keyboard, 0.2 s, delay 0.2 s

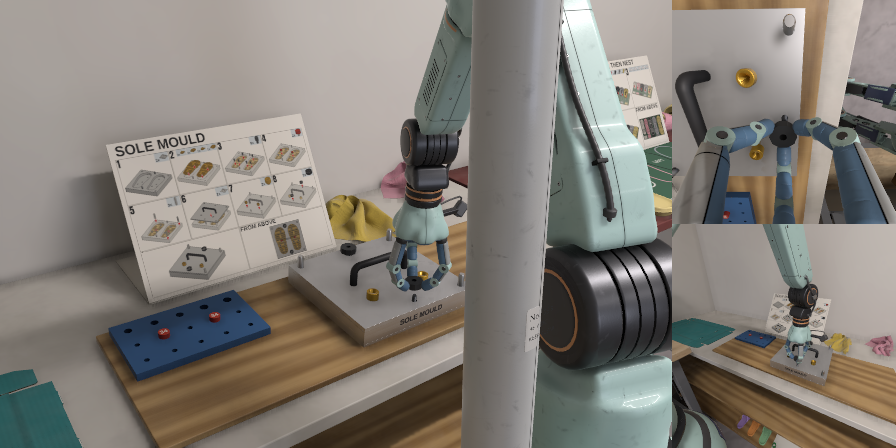R 155 563 944, 0 100 1, 7 1 -100, 26, tips 0 -21 146, 17 10 146, -19 11 146. Base. Camera 657, 1 44 90, 100 -3 0

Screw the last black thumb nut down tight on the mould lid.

> f5 s1 x15
